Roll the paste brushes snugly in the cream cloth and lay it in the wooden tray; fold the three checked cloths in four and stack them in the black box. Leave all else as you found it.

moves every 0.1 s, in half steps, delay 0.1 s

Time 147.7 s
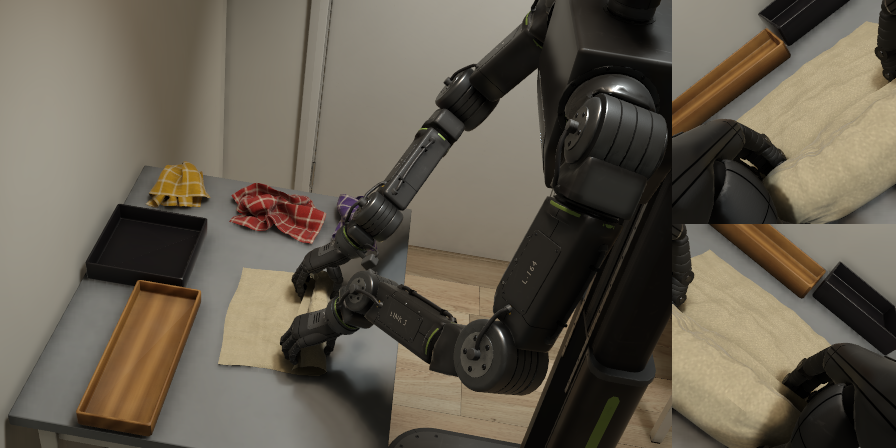C538 R521770539506599487401507508041t513512604i517566605m504567605r489567603l477562592e582692597 L518770505508599511599493493042t513488604i518434605m504433605r489433602l476438592e576696439

R508492499497502472500 L506492501499502472500
R506490499497502472500 L506492501497502472500r500502500
R506492499497502472500 L506492501497502472500
R504492498497500472500 L504492500497502472500
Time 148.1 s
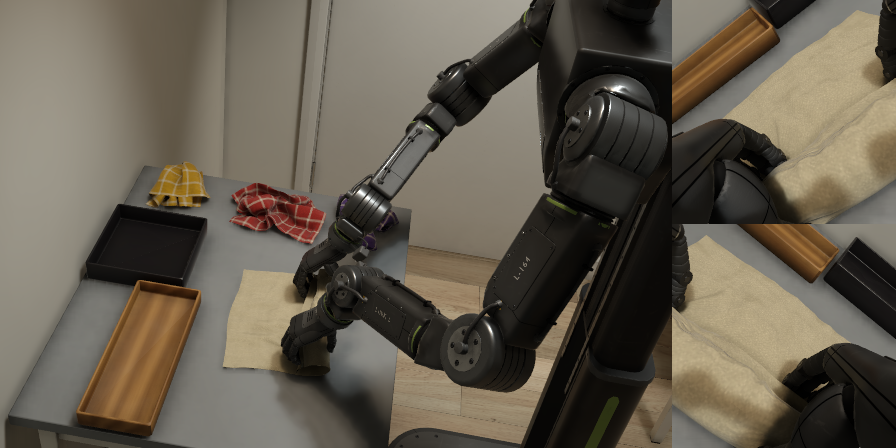C538 R522769538521597486403523509041t512512604i517566605m504567605r489567603l477562592e578690597 L519769505523597510597478492042t513489604i518434605m504433605r489434602l476438592e572694439

R506492499499500472500 L504492500497502472500
R506492499497500472500 L504492500497502470500
R506492499497502472500 L506492501499502470500
R504492498497502472500 L506494501499502472500
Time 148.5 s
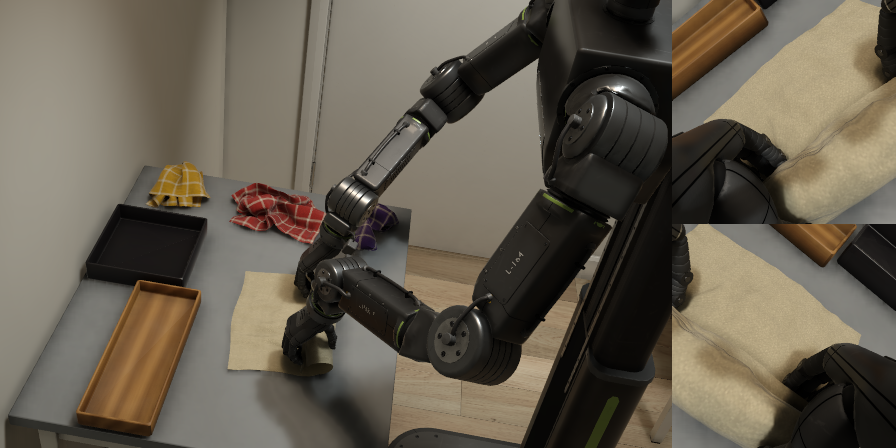C538 R523768538536592484408538508041t512512604i517566605m504567605r489567603l477562592e575688596 L520768504538592508592462492042t514489604i518434605m504434605r489434602l476438592e567692440

R504492498497502472500 L504494500499502472500
R504494498497502472500 L504494500497502472500
R504496498497502472500 L504494500497500472500
R504496498497502472500 L504494502497500472500
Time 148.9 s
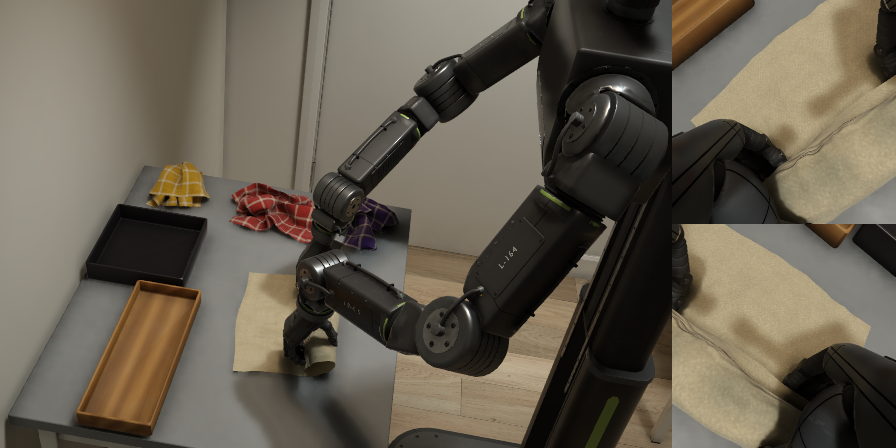C538 R524767538550585482415552509041t512512604i517566605m504567605r489567603l477562592e571687594 L521768504552585507585448492042t514489604i518434605m504434605r489434602l476438592e563691443

R504496498497502472500 L504496500497502472500e469490527
R506496499497502472500 L504496500497502472500
R504496500497502472500 L504496500497502472500
R504496498497500472500 L504496500497502472500e465486533
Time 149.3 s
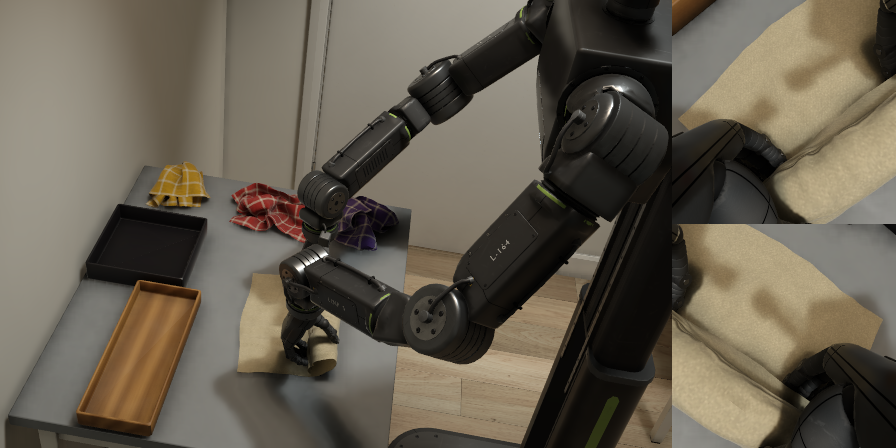C538 R525767538561577481423563509041t512512604i517566605m504567605r489567603l477562592e568686590 L522767504563577505577437492042t513489604i518434605m504434605r489434602l476438592e559690447

R504496500497500472500 L504496502497502472500e461480532
R506496499497502472500 L504496502497502472500
R506498499497502472500e468482457 L502496500497502472500e458476538
R506498501499502472500 L502496500497502472500
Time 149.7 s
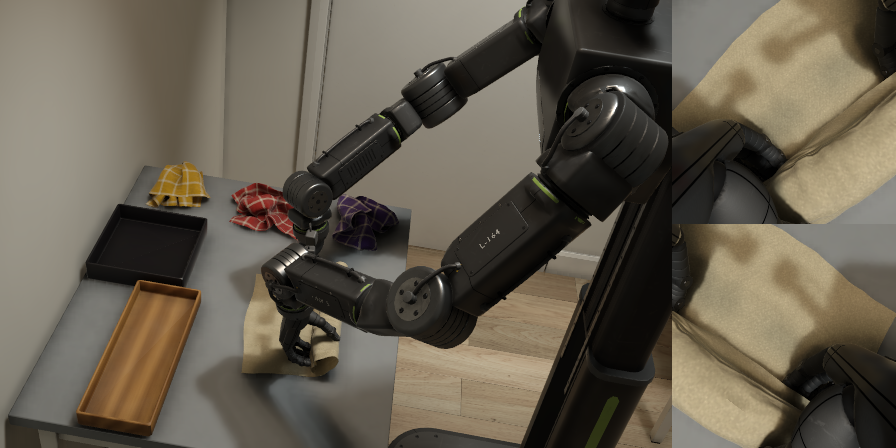C538 R526766538573564479435576508041t512512604i517566605m504567605r489567603l477562592e565685585 L523766504576565503565424493042t513489604i518434605m504434605r489434602l476438592e554688452

R504498500499502472500 L502498500497502472500e459472550
R502498500497502472500 L502498500497502472500
R504498500497502474500 L502498500497500474500e468476561
R506498501498500482500
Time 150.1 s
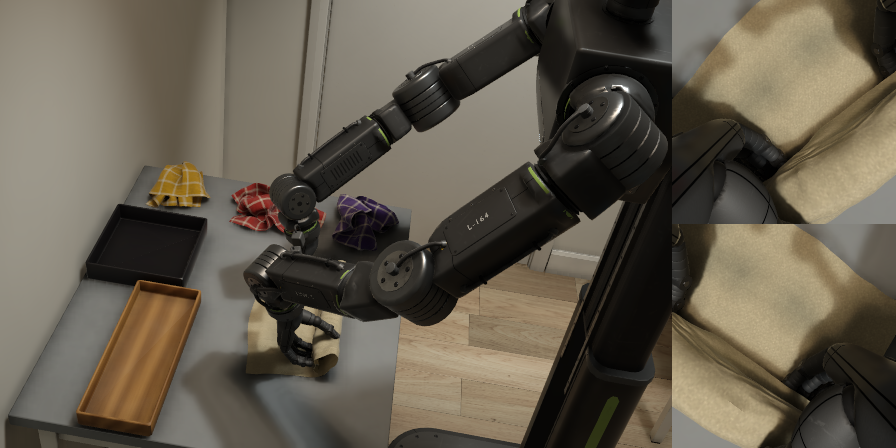C538 R526766538582552477448585507041t512512604i517566605m504566605r489567603l477562592e560682577 L523766504585552501552415493042t513489604i518434605m504434605r489434602l476438592e548684459

L504498500497500490500
hold
R506500501500500498500
hold
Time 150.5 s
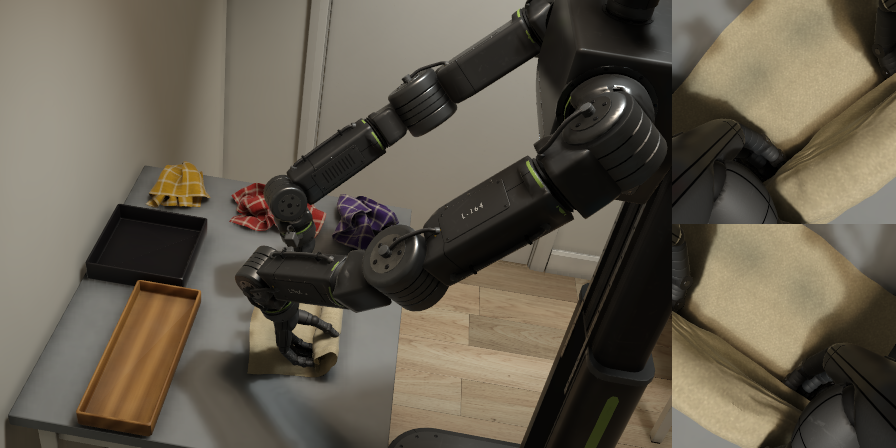C538 R527765538585547477453588506041t512512604i517566605m504566605r489567603l477562592e558680570 L523765504588547501547412495042t513489604i518434605m504434605r489434602l476438592e545682464

hold
hold
hold
L502496500502500502500
L500494500502500504500t500490499i500504499m500503499r500501500l500498500e495494485
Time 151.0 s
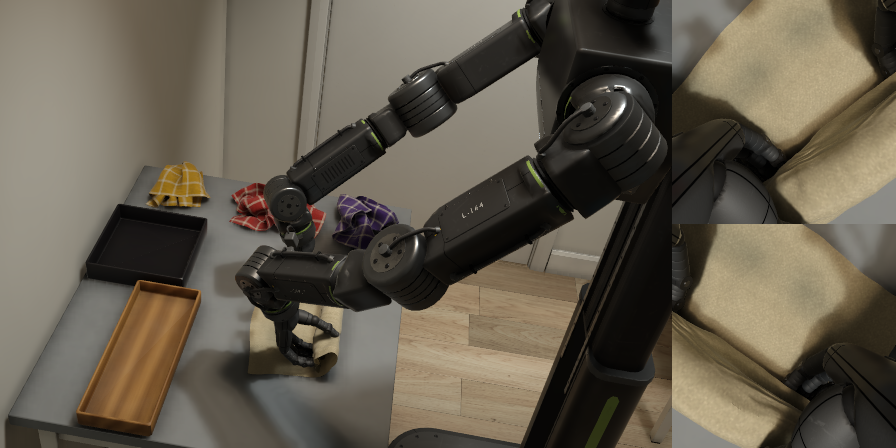C538 R527765538585546477454588506041t512512604i517566605m504566605r489567603l477562592e557680569 L523765504588547501547412495042t513489604i518434605m504434605r489434602l476438592e545682464

L500490500501500506500t500498500i500498500m500498500r500496500l500492500e492490479
L498490502501500508500t500501500i500497500m500497500r500497500l501493500e490488479
L498490502501500508500t500507500i500492500m500492500r500492500l501489500e492488479
L498490502501500510500t500504500i500497500m500497500r500498500l500496500e492490479
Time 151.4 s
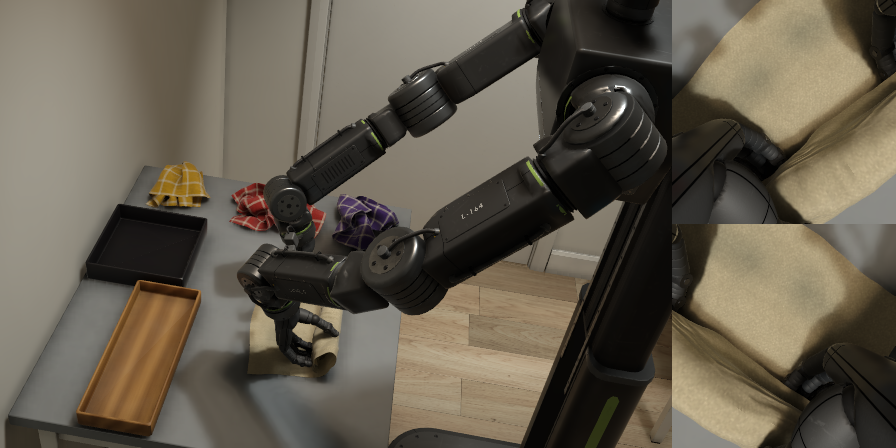C538 R527765538585546476454588506040t512512604i517565605m504566605r489567603l477562592e558680569 L523765504587549501549413494044t513489604i518432605m504432605r489431602l476432592e545681461

L500492502502500518500t500507500i500494500m500494500r500494500l500496499e497492466
L502492502503500526500t500502500i500499500m500499500r500498500
L502492504505500533500t500506500i500495500m500495500r500494500l500494498
Ri500493499r500498499 L504492504504500537500t500502500i500499500m500498500r500498500
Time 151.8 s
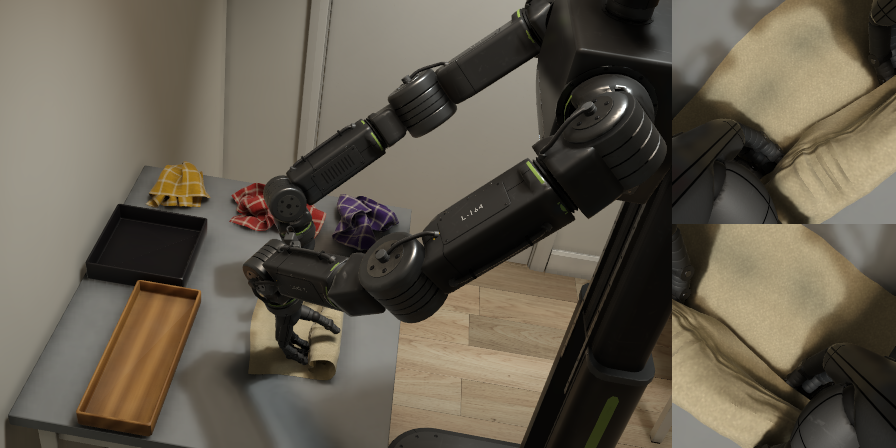C538 R527765538585546476454589506040t514512605i517566605m504565605r489566603l477562592e557680569 L522764505583556501556418493057t513495604i518425605m504425605r489425602l477428593e544680455

L504492504506500537500t500505500i500496500m500495500r500495500l499492497
L506494505506500539500m500497500
L506496503506500541500
L508498501506500543500
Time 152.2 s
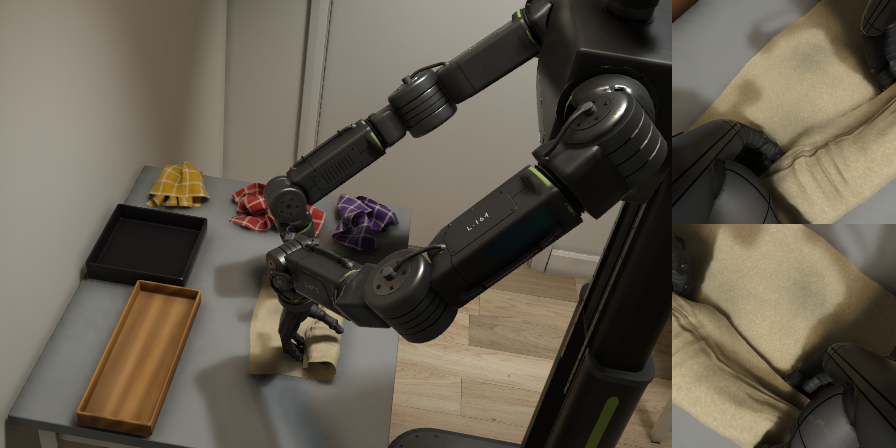C538 R527765537586546476454589506040t514512605i517566605m504565605r489565602l477562592e557680569 L522763505571570502570429491065t513499604i518422605m504422605r489421603l477423591e546679446

L510500501508500545500
L514504501507500547500
L514504501507500547500
L516506500507500547500e535514469
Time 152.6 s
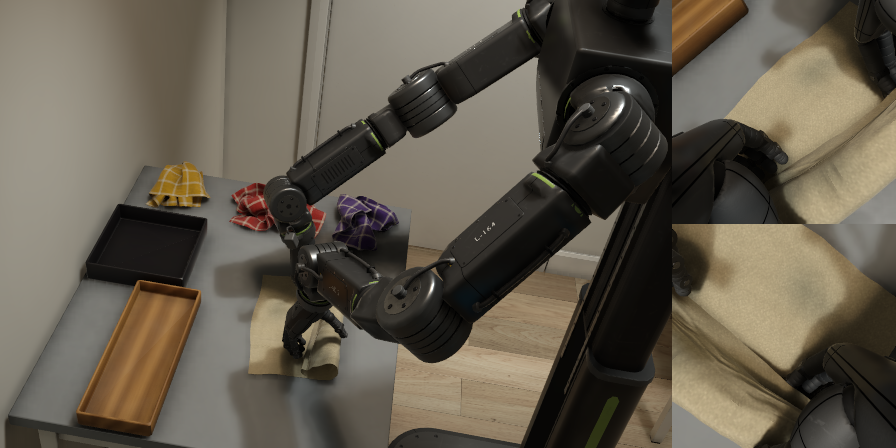C538 R527765537586546476454589506040t514512605i517565605m504565605r489565602l477562592e557680569 L522764505550586505586450489067t513501604i518421605m504421605r489420602l477422591e550680439

L514504499507500549500e537516474
L512504499507500549500t500499500m500501500r500501500l500498499
L512502501507500547500
L510502501507500547500t500498500i500501500m500502500r500502500l500499500
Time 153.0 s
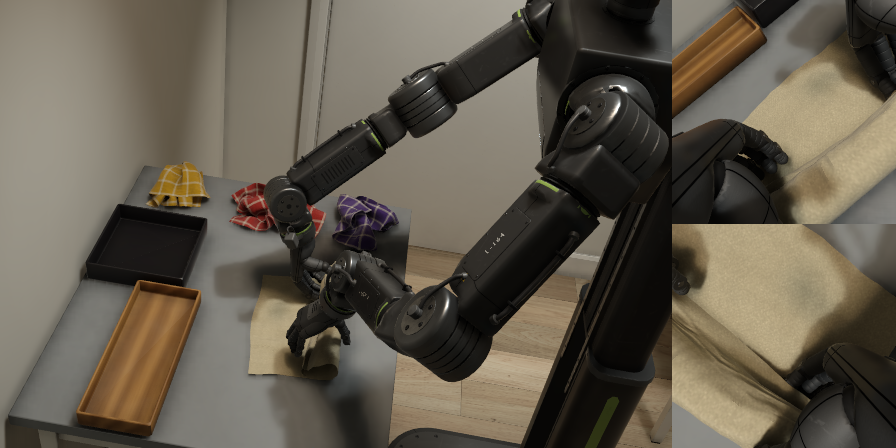C538 R527765537585546477454588506040t514512605i517565605m504565605r489565602l477562592e557680568 L523765505527596508596475488067t513501604i518421605m504421605r489420602l477422591e556682434

L508500501505500547500t500495501i500503501m500501500
L508500501505500547500t500498500i500502500m500502500r500502500l499499500
L508500501505500547500t500495500i500502500m500501500
L508500501507500547500t500500499i500500499m500502500l500501501
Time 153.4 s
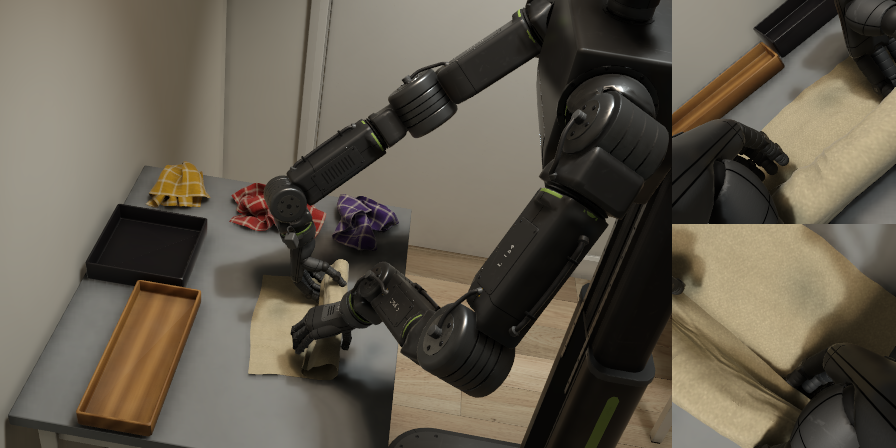C538 R527765538585546477454588506040t514512605i517565605m504565605r489565602l477562592e557680568 L524766505502599511599499487062t513497605i518423606m504422605r489422602l477421590e563686432

L508500501507500547500t500498500i500501500r500502500e540524504
L508500501507500547500t500501500i500502500m500502500l500502501
L508500501505500547500r500502500
L508500501506502545500
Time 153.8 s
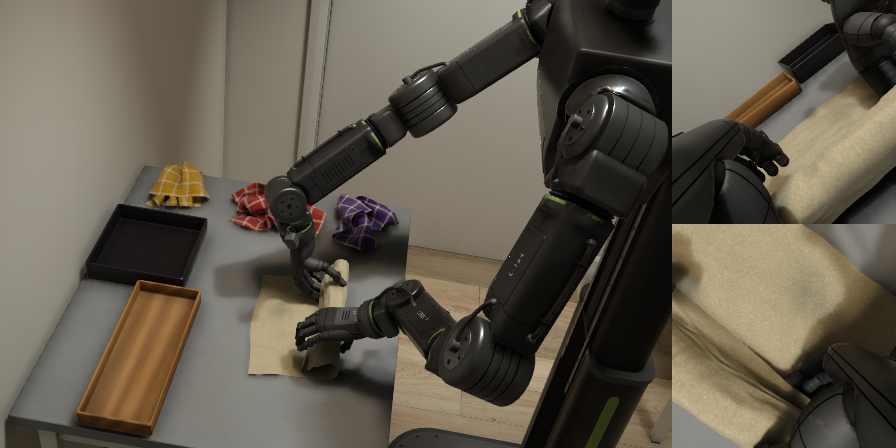C538 R527765538585546477454588506040t514512605i517565605m504565605r489565602l477562592e557680569 L524766505477596515596525488059t513496604i518424605m504424605r489424602l477423591e570690432

L506500501505502533500
L506498503
L504498502501500508500
hold
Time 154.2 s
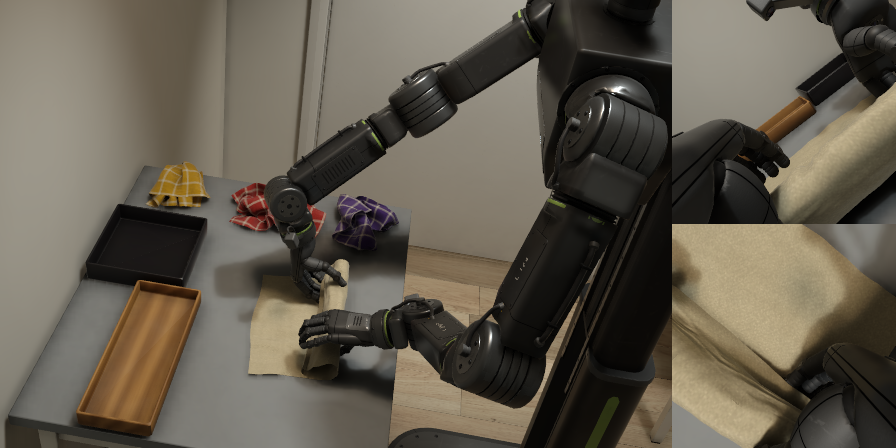C538 R527765538585546477454588506040t514512605i517565605m504565605r489565602l477562592e557680569 L524766505460590518590543488058t513496604i518426605m504425605r489425602l477424591e575693434

hold
hold
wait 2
L502500500t500499500i500501500r500505500l500504500
L502502500t500494500i500503500m500502500r500506500l500505500
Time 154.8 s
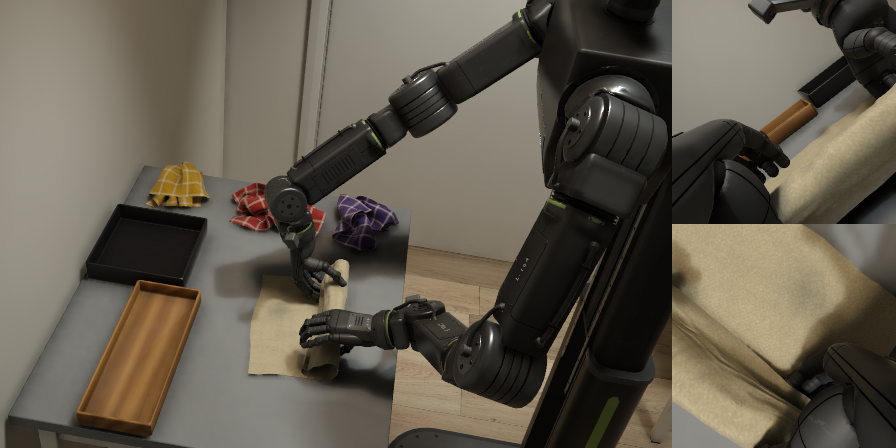C538 R527765538585546477454588506040t514512605i517565605m504565605r489565602l477562592e557680569 L524766505458589518589544489058t513496604i518426605m504425605r489425602l477424591e575693434

L502504500t500498500i500502500r500501500l500501500
Lt500495500i500505500m500505500r500502500l500501500
Lm500505500
Lt500495500i500502500m500501500r500505500l500504500
